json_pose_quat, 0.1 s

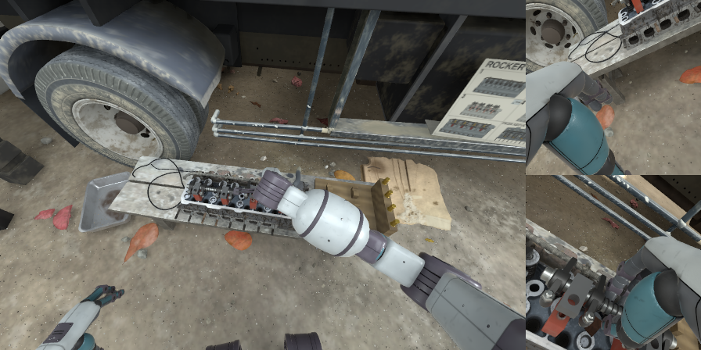R 642 -69 508, 0 0 -100, 97 -26 0, 15, tips 21 42 152, 34 77 154, 8 77 154. L 282 423 493, 0 0 -100, -100 0 0, 119, tips 21 13 152, 30 -130 154, 6 -130 154. Base. Head -6 55. Camera 258 -7 1189, 57 -6 -82, -10 -100 0
{"right": {"position": [0.642, -0.069, 0.508], "rotation": [0.001, -0.794, -0.608, 0.000], "gripper": 0.015, "thumb": [0.021, 0.042, 0.152], "index": [0.034, 0.077, 0.154], "middle": [0.008, 0.077, 0.154]}, "left": {"position": [0.282, 0.423, 0.493], "rotation": [0.000, 0.707, -0.707, 0.000], "gripper": 0.119, "thumb": [0.021, 0.013, 0.152], "index": [0.030, -0.130, 0.154], "middle": [0.006, -0.130, 0.154]}, "base": [0.000, 0.000, 0.000], "head": [-0.100, 0.965]}

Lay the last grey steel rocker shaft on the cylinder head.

{"right": {"position": [0.637, -0.068, 0.498], "rotation": [-0.005, -0.797, -0.604, -0.001], "gripper": 0.000, "thumb": [0.024, 0.077, 0.137], "index": [0.031, 0.059, 0.148], "middle": [0.007, 0.060, 0.146]}}
